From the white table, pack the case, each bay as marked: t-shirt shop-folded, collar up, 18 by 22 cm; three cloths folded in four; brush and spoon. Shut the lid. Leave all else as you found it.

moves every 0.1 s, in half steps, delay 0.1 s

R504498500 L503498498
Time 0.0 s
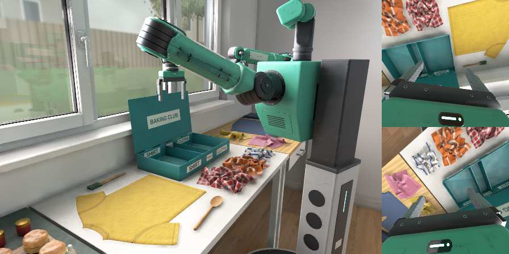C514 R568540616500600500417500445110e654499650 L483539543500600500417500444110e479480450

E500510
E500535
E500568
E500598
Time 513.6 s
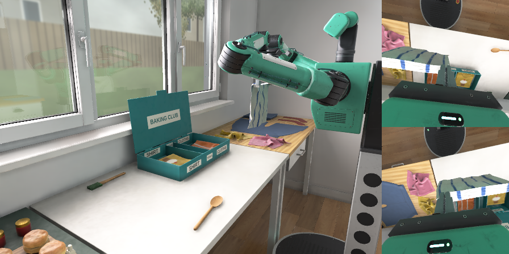C514 R618526613500600500442500419003e672490687 L589525572500600500442500419003e545492493

hold
hold
R503500505
hold
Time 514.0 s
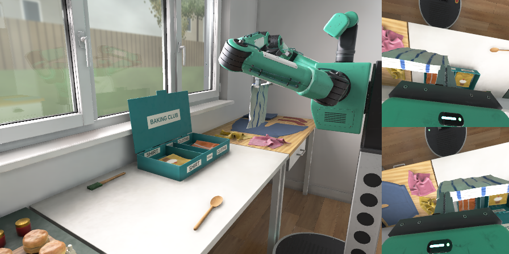C514 R618526613501600501441501419003e671490686 L589526572499600499442499419003e546492494

R503500505
hold
hold
hold
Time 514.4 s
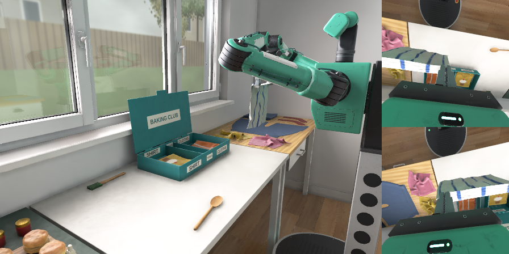C514 R618526613501600501441501419003e671490686 L589526572499600499442499419003e546492494

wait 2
R505512504 L499512496
R505526504 L499526496
R502538503 L499538496
R502546503 L499548496
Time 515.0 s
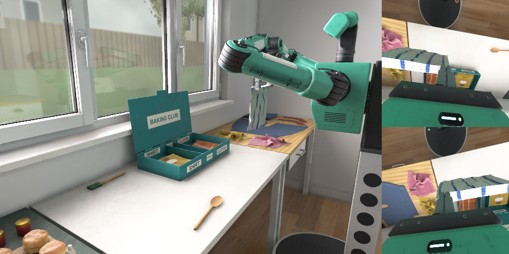C514 R618530613501600501441501419003e671493687 L589530572499600499442499419003e545494494

R502558503 L500558497
R504564502503500500500 L500564497
R504570502 L500568497
R503568500 L502568496500500500500
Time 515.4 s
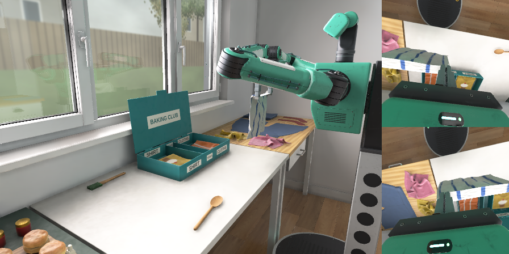C514 R618544613500600501442501419003e670500689 L589544572499600499442498419003e543501494

R503562500 L502562496e493532497
R503552500500502500500 L500552497e494524499
R503540500 L500540497e497520502
R504532502 L503532498e497518502
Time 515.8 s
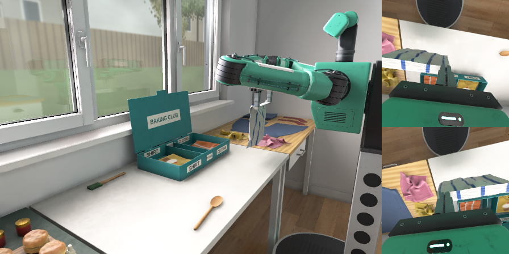C514 R618555613500600501441501419003e669506690 L589555572500600499442499419003e542506493

R503518500 L502518499
R503506500 L500506497
hold
hold
hold
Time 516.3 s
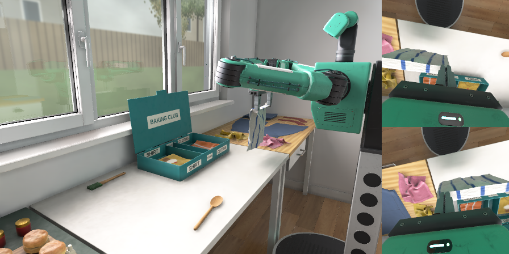C514 R618557613500600501441501419003e669507690 L589557572500600499442499419003e542507494

B500502500
B501508500
B502515500
B503521500
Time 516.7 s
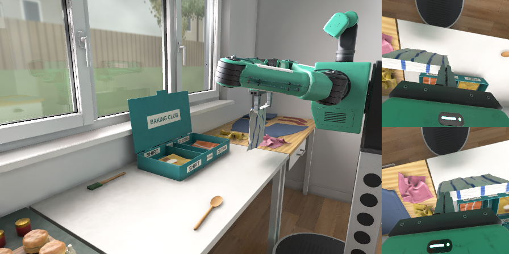C514 R617557612500600500441500419003e667507688 L588557571499600499442499419003e540507491

B503527500
B504534500
B505539500
B506544500
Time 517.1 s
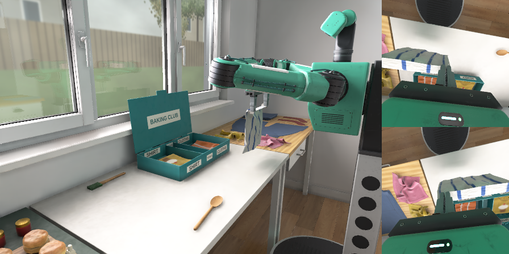C514 R608557602500600501441501419003e657507677 L579557561499600499442499419003e530507481

B506550500
B507554500
B507558500
B508562500
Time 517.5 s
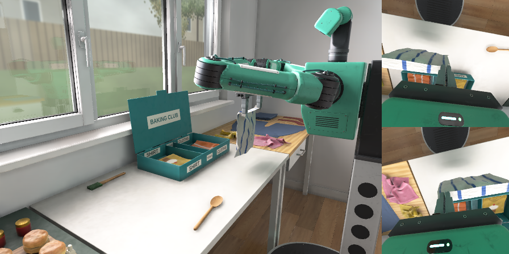C514 R595557588500600501441501419003e646507665 L566557547499600499442499419003e519507468

B508566500
B508568500
B508570500
B509572500
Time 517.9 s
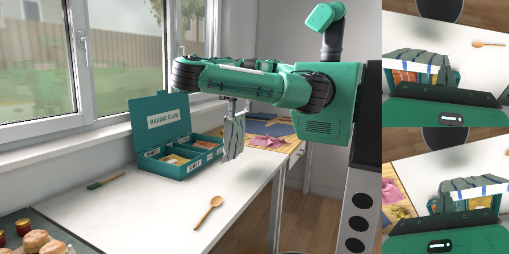C514 R573557564500600501441501419003e622507638 L544557523500600499442499419003e494507442

B509572500
B509571500
B509572500
B509572500
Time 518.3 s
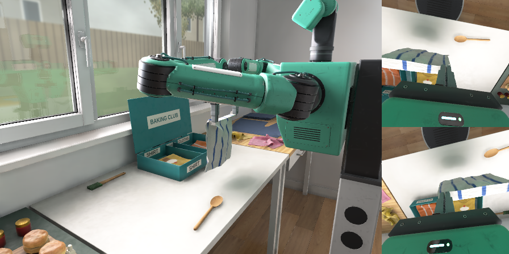C514 R552557540500600501441501419003e600507614 L523557500499600499442499419003e472507418

B509569500
B508567500
B508564500
B508560500
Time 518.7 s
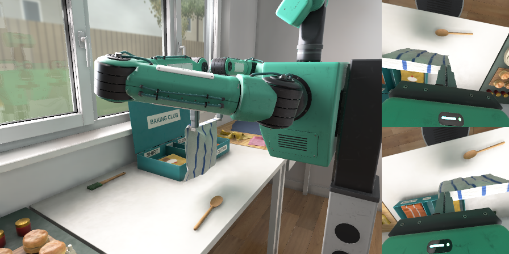C514 R531557518500600501441501419003e580507592 L502557477500600499442499419003e453507396

L503500500 B507557500
B506553500
B506548500
B506542500
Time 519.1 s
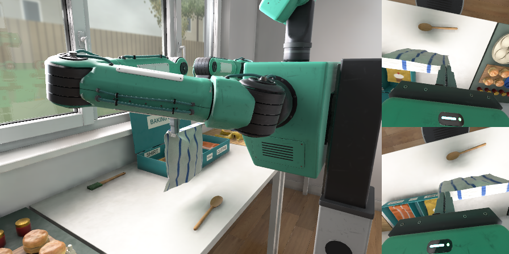C514 R514557499500600501441501419003e564507575 L485557459500600499442499419003e436507379

B505537500
B504532500
B503525500
B502519500
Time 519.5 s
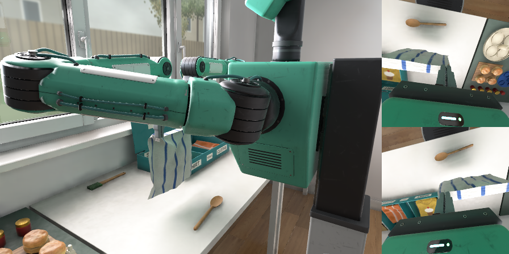C514 R504557488500600501441501419003e554507565 L475557448500600499442499419003e427507368

B501512500
B501506500
hold
hold
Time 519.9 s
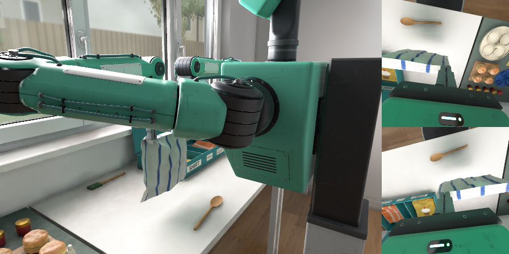C514 R501557485500600501441501419003e552507562 L472557444500600499442499419003e425507366

hold
hold
hold
R502498499500500500500 L502498499500500500500
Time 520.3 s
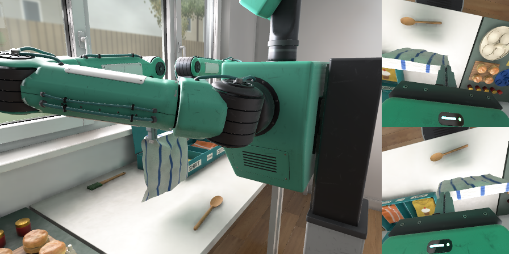C514 R501557485500600501441501419003e552507562 L472557444499600499442499419003e424507366

hold
hold
hold
hold
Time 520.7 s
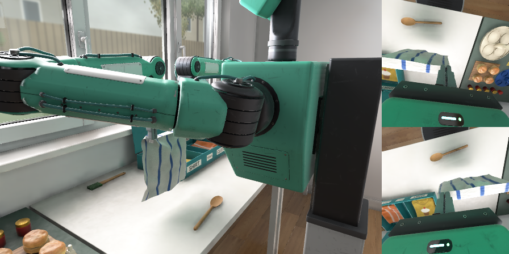C514 R501557485500600500442500419003e552507562 L472557445500600499442499419003e424507366

hold
hold
hold
hold
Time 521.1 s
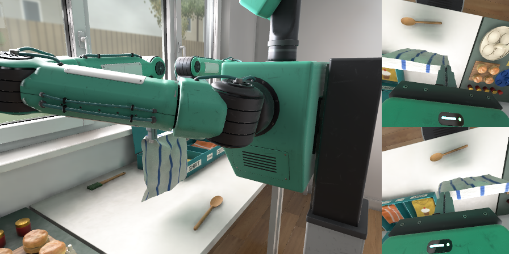C514 R501557485500600500442500419003e552507562 L472557445500600499442499419003e424507366

hold
R502510499 L502510499
R502520499 L502520499
R500526500 L500526500
R497526502 L498524504
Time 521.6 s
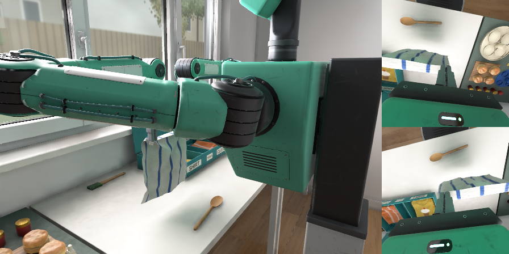C514 R501560485500600500441501419003e552509562 L472560445500600499442499419003e424509366

R496526501 L496524505
R494524502 L496526505502500499500
R493526505 L495526506
R490526507498500501500 L489526508
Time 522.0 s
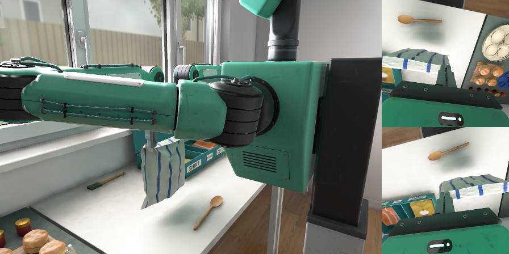C514 R499566486500600501441501419003e551513562 L471566446500600500442500419003e424513366

R485526513 L483526514
R477526519 L477526519
R469526522 L471526521
R464526525 L466526524
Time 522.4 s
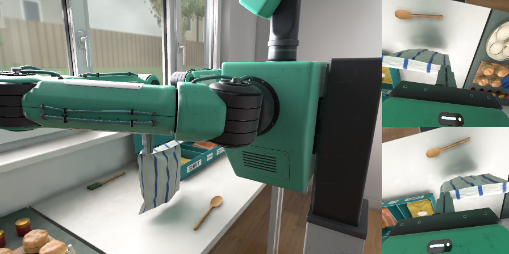C514 R496571488500600500441500419003e551516563 L467571449500600500442500419003e423516367

R464524528 L462522527
R462522529 L462522529e498510511
R459520532 L459522532e500504517
R458520530e490508497 L457520533e500508517
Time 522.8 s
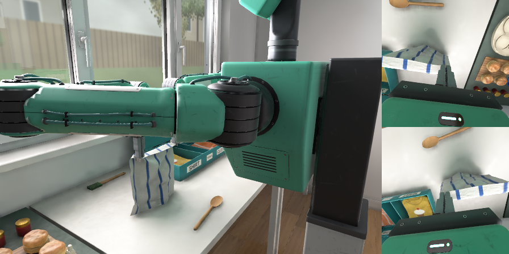C514 R486577495500600500441500419003e550520563 L457578456501600500442500419003e423519370

R454520532e489508495 L454518532
R453520534e484510492 L454518532501500502500
R455522534e484514492 L455522534
R457520533e484510492 L457522533
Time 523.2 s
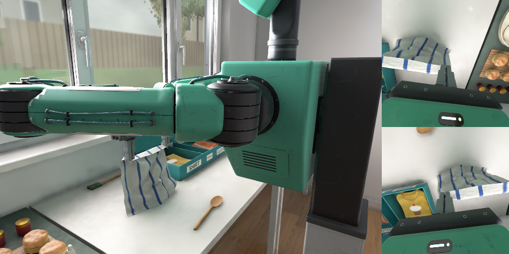C514 R475582503501600500441500419003e547522561 L447582463500600500442500419003e423522374

R460522531 L460524531
R464528528 L464528528
R469532525 L466530524
R471532521 L471532521
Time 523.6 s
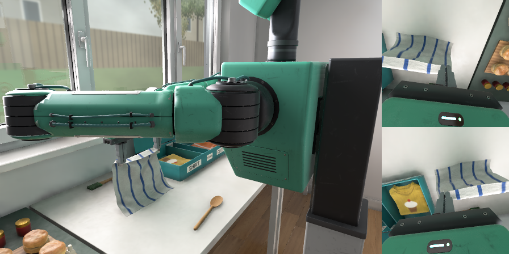C514 R466588509500600500441500419003e544526559 L438588470500600500442500419003e423525379

R477534516 L479534515
R484536512 L484536512
R488534511 L488534511
R493532507 L493534507
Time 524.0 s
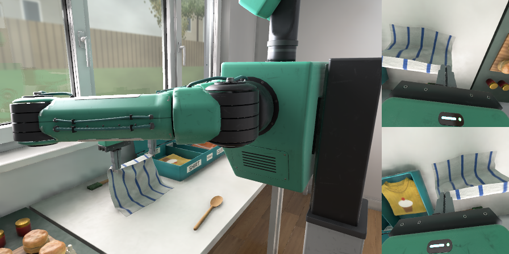C514 R461596513500600500441500419003e542530558 L433596473500600500442500419003e424530382

R495530503 L495530503
R497526502 L497526502e502510506
R498524501 L498524501e502508506
R498522501 L498522501
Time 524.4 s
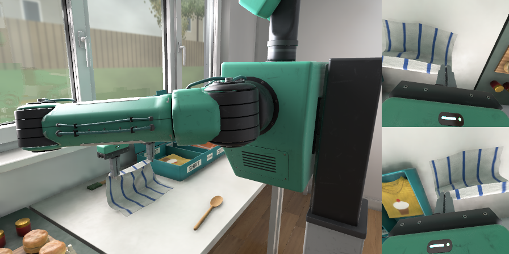C514 R460603514500600500441500419003e541533557 L431603475500600500442500419003e424532383

R500522500 L500520500
R501518502 L501518502
R501510502 L503510500
L502502499
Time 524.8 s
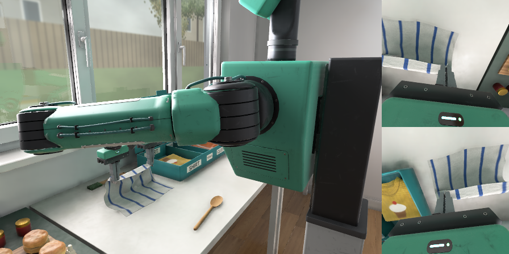C514 R459608514500600500441500419003e541536557 L431608475500600500442500419003e424534384

hold
hold
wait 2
R506502498 L506502498
R509508496 L509508496
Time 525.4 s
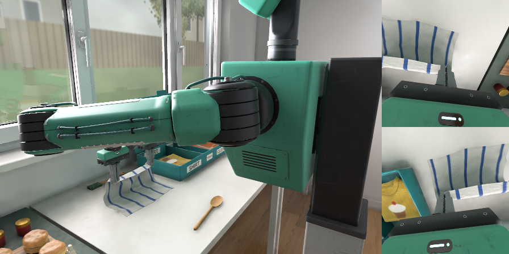C514 R459608514500600500441500419003e541536557 L431608475500600500442500419003e424534384

R514512495 L513512494
R514514495 L513514494
R515516494 L514516492
R519520492e500504500 L516518491
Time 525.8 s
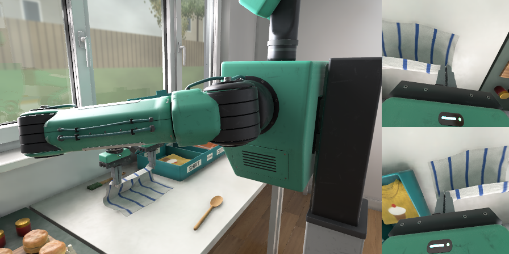C514 R461611514500600500441500419003e543538557 L433611474500600500442500419003e425536383

R519524489e503508500 L519522489
R521526488 L521526488
R522528487 L522528487
R522530487 L524530485
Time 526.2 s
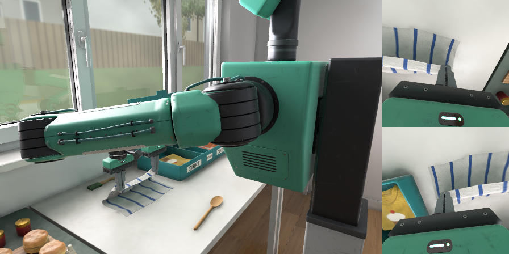C514 R465617511500600500441500419003e544540558 L437617472500600500442500419003e425539382

R524530485 L523530484e502512499
R526528484 L523528484
R524526485 L523524484
R521524485 L523522484
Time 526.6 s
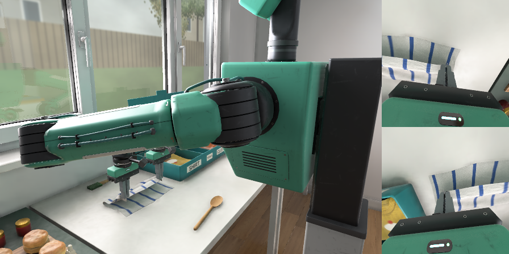C514 R470623508500600500441500419003e546544558 L442624468500600500442500419003e425542381

R521522485 L520520486
R518518487 L518520487
R515516490 L516516488
R513514491e499502498 L513514491
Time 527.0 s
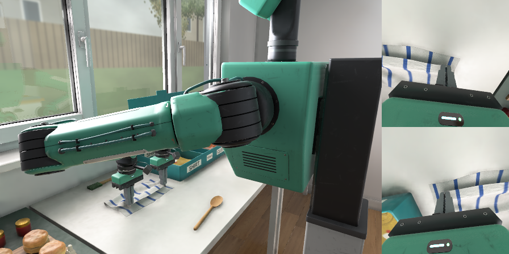C514 R474628505500600500441500419003e547547558 L445628466500600500442500419003e426545379

R511512492 L511512492
R508510494 L510510493
R508506497502498499500
hold
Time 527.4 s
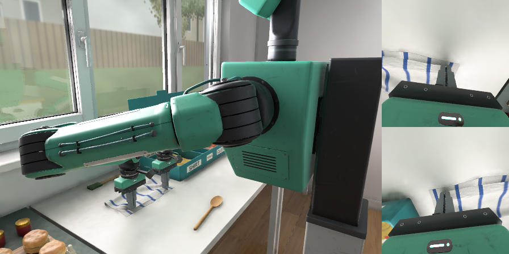C514 R476631504500600500441500419003e547547558 L447631464500600500442500419003e426546379

hold
hold
R502502499 L502502499
R502506499500502500500 L502506499
R502508499 L502510499
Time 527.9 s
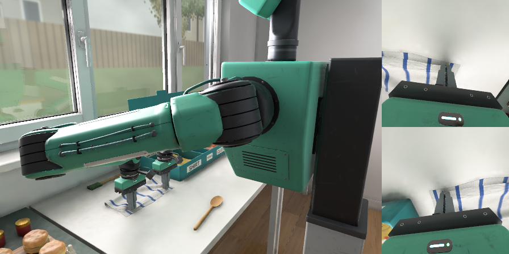C514 R476632504500600500442500419003e547547557 L447632464500600500442500419003e426547379

R503508500500502503510 L502508499500502500507
R505504504500500503508 L499504496
R506500505500500500518 L497500492500500500517
R507498507 L496498491
